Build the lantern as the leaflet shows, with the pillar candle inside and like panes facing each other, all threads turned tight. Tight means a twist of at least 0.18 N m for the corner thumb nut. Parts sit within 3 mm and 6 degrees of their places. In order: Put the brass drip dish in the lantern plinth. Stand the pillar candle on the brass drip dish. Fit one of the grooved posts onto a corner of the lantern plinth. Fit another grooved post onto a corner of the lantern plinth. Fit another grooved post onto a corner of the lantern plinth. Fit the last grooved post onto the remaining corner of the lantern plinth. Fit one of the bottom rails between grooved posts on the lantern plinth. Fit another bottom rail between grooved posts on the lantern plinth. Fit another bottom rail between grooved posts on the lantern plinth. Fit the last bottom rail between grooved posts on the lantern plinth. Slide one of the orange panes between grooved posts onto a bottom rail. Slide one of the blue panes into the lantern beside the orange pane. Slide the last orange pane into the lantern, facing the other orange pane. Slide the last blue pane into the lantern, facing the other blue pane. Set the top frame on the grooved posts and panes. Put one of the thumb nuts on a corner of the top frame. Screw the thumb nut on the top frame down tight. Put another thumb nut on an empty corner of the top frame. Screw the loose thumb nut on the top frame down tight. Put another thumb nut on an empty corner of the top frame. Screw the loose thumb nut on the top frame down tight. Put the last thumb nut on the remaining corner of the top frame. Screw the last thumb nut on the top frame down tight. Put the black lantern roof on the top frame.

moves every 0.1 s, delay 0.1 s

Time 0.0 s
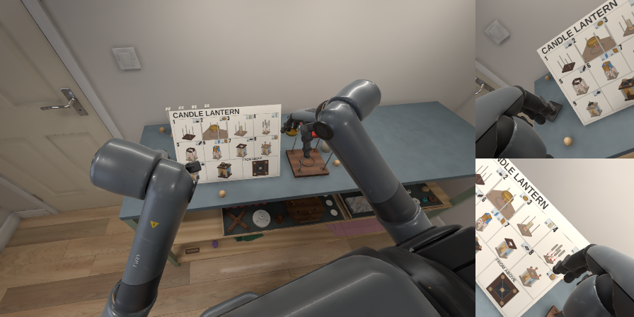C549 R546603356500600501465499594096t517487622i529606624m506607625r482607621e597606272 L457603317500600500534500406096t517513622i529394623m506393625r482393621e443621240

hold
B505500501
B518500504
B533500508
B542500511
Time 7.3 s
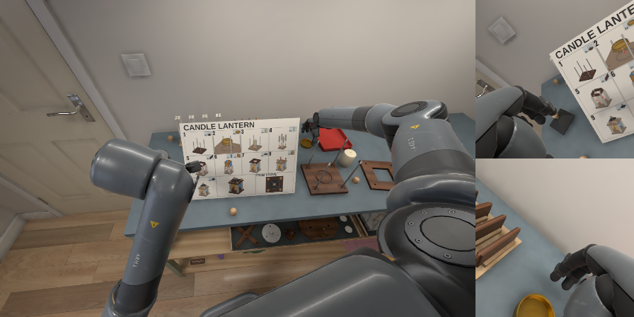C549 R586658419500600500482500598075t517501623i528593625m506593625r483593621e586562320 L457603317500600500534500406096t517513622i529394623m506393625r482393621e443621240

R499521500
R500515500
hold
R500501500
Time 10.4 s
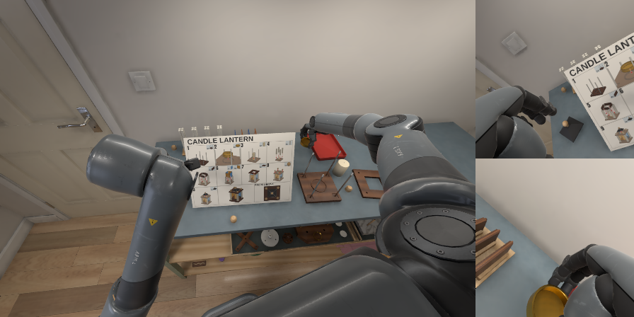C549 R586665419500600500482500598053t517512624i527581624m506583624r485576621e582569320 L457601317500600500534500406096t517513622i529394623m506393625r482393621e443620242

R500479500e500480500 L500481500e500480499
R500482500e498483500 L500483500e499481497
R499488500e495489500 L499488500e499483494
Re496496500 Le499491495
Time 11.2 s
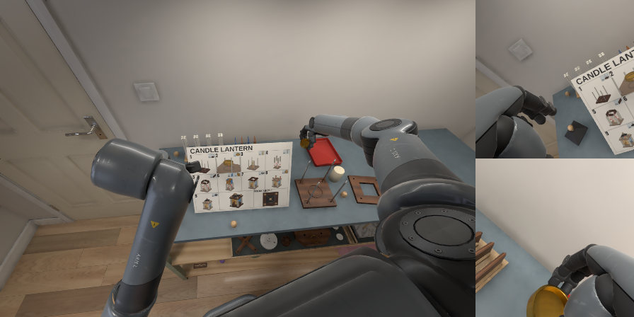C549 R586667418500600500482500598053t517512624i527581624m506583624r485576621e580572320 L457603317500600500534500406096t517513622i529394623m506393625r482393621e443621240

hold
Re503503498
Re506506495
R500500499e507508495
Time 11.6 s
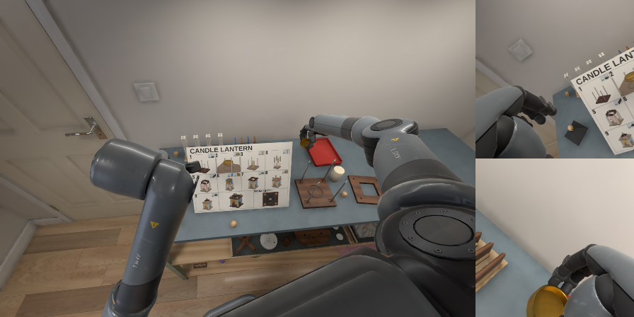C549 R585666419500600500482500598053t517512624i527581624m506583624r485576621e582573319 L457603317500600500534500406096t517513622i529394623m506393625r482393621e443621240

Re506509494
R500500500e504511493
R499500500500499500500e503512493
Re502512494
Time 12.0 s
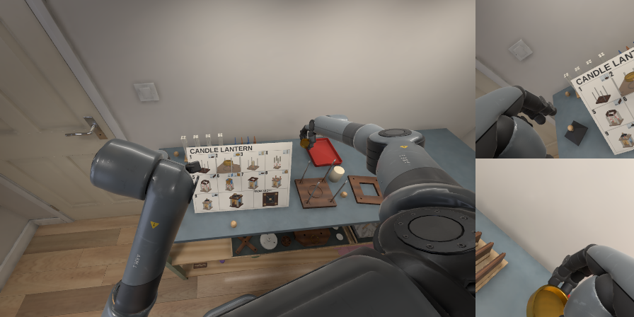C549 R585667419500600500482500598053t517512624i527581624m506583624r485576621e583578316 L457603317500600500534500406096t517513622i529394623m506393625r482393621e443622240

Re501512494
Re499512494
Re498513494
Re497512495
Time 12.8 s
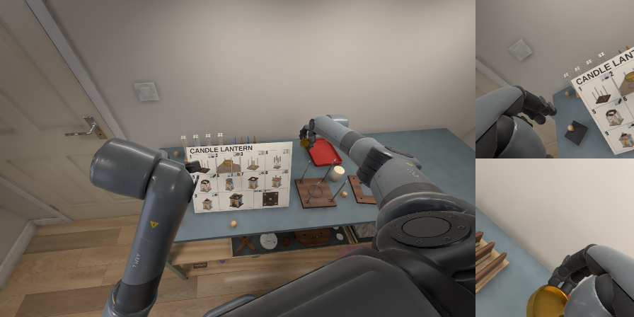C549 R586666419500600500481500598053t517512624i527581624m506583624r485576621e582585313 L457603317500600500534500406096t517513622i529394623m506393625r482393621e443621240

R503477488500502500500
R505470477500503500500
R506467467501505500500e548482465
R506468457501506500500e547475459
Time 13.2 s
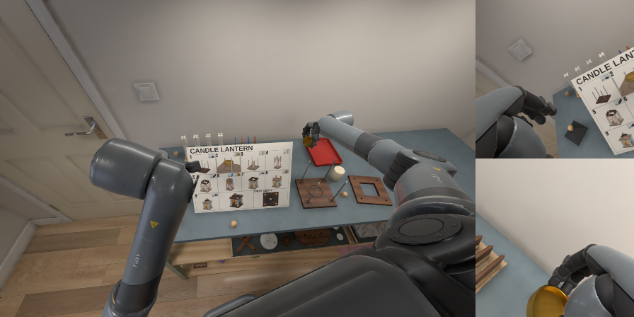C549 R587656412501600501485500599053t517512624i527581624m506583624r485576621e601578300 L457603317500600500534500406096t517513622i529394623m506393625r482393621e443621240

R506472448500507501500
R505480441499508501500
R505489438499508500500
R504498442500507500500
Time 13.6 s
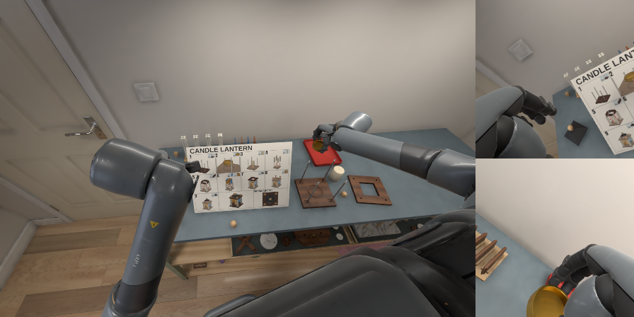C549 R590646392501600502495498600053t517512624i527581624m506583624r485576621e615567286 L457603317500600500534500406096t517513622i529394623m506393625r482393621e443621240

R504505449500507501500e513475469
R505508460499505501500e508486478
R504507474499503500500
R503505486
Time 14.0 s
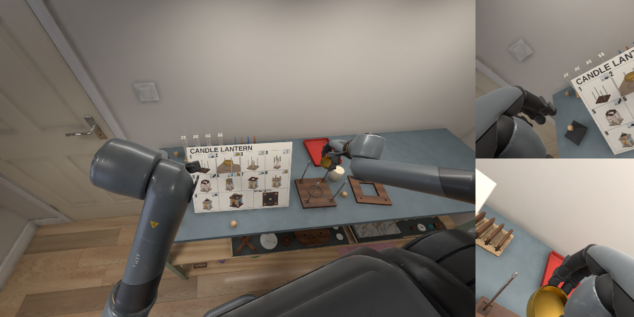C549 R592648369501600502505498600053t517512624i527581624m506583624r485576621e622557270 L457603317500600500534500406096t517513622i529394623m506393625r482393621e443622240

hold
R500500499
hold
hold
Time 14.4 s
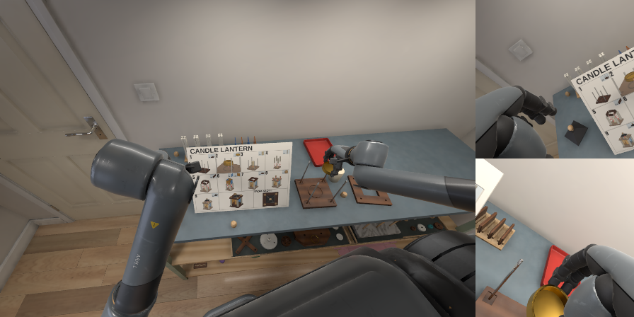C549 R592649366501600502506498600053t517512624i527581624m506583624r485576621e622557269 L457603317500600500534500406096t517513622i529394623m506393625r482393621e443622240

R499507500499500500500
R497518500
R497529501499500500500
R498539501
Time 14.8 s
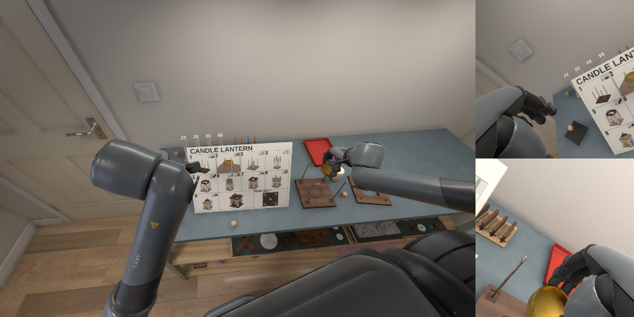C549 R591654366501600500506500600053t517512624i527581624m506583624r485576621e621564270 L457603317500600500534500406096t517513622i529394623m506393625r482393621e443622240

R499544500
R499544499
R499543499
R499542499
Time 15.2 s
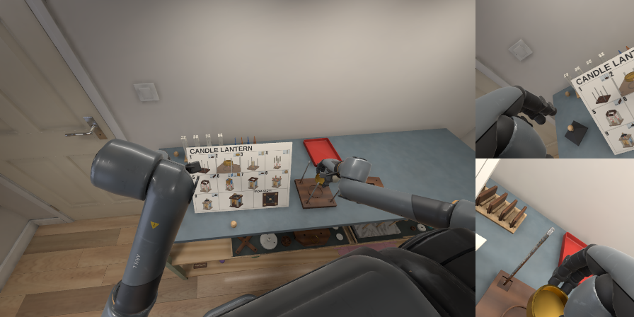C549 R591673367501600500506500600053t517512624i527581624m506583624r485576621e616582269 L457603317500600500534500406096t517513622i529394623m506393625r482393621e443622240

R499536499
R500526499
R500515499
hold
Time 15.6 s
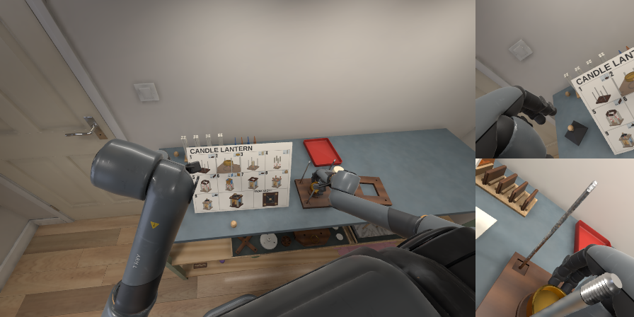C549 R591687366501600500506500600053t517512624i527581624m506583624r485576621e611591269 L457603317500600500534500406096t517513622i529394623m506393625r482393621e443622240

R500500500
hold
hold
R501501500
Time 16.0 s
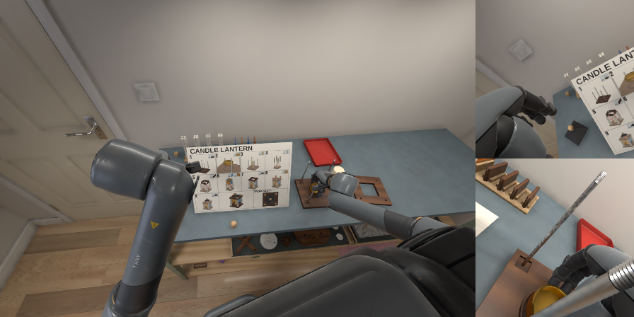C549 R591688367501600500506500600053t517512624i527581624m506583624r485576621e610593269 L457603317500600500534500406096t517513622i529394623m506393625r482393621e443622240

R501503500
R501503500
R501503500
R500504500
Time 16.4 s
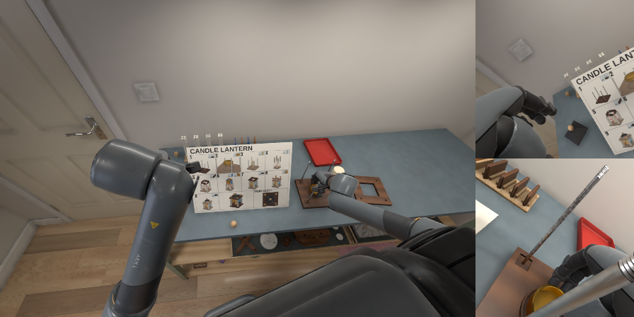C549 R591690366501600500506500600053t517512624i527581624m506583624r485576621e609593269 L457603317500600500534500406096t517513622i529394623m506393625r482393621e443622240

R500504500
R500504500
R500504500
hold
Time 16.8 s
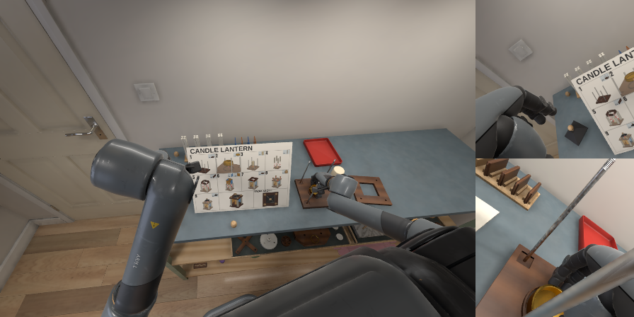C549 R591692367501600500506500600053t517512624i527581624m506583624r485576621e608595269 L457603317500600500534500406096t517513622i529394623m506393625r482393621e443622240

R500499499
hold
hold
hold
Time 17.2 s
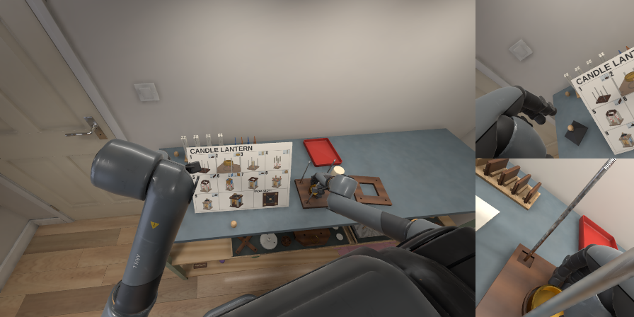C549 R591692366501600500506500600053t517512624i527581624m506582624r485576621e608595269 L457603317500600500534500406096t517513622i529394623m506393625r482393621e443622240

hold
R500500500
Rt500506500i500497500m500498500
Rt500501500i500500501m500499500
Rt500499500i500501500m500501500r500501500
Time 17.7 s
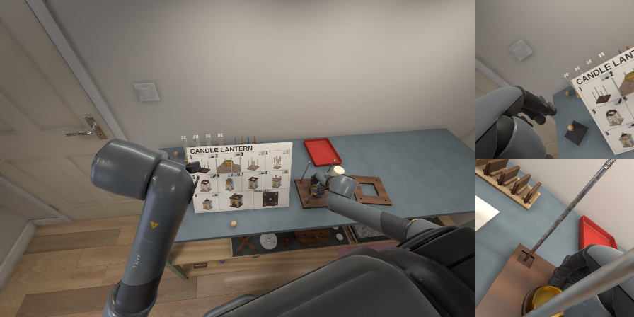C549 R591692367501600500506500600053t517512624i527581624m506583624r485576621e608595269 L457603317500600500534500406096t517513622i529394623m506393625r482393621e443622240

Rt500498500i500502500m500502500r500502500
Rt500498500i500502500m500503500r500503500
Rt500497500i500503500m500503500r500504500
Rt500493500i501507500m500507500r499512500
Rm500504500r499512500
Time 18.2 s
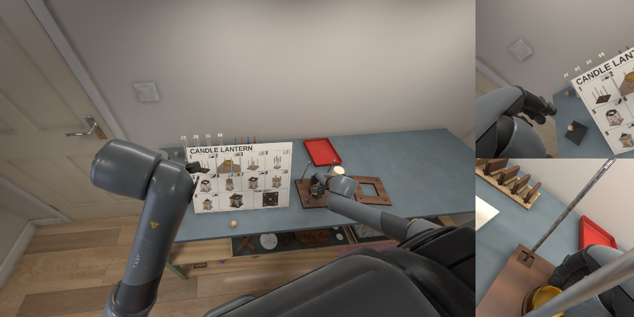C549 R591692367501600500506500600060t517509624i527584625m506586625r485579621e608595269 L457603317500600500534500406096t517513622i529394623m506393625r482393621e443622240

Rt500496500m500503500
hold
hold
hold
R500494500
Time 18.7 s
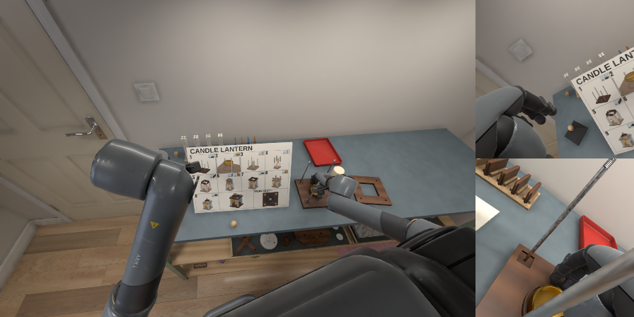C549 R591692367501600500506500600070t517503624i527590625m506590625r484590621e608595269 L457603317500600500534500406096t517513622i529394623m506393625r482393621e443622240

R500482500
R500468500
R500456500
R500449500
